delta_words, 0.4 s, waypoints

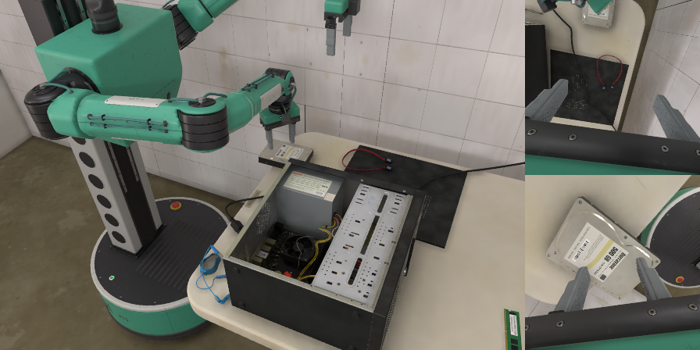R 2 845 1116, 0 100 0, -93 0 -36, 60. L 165 529 1119, 0 100 0, 46 0 89, 110. Camera 915, -4 66 75, 100 7 0

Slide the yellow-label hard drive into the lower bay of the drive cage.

R left 9 up 7 near 3 cw 32 L down 1 tipaway 0
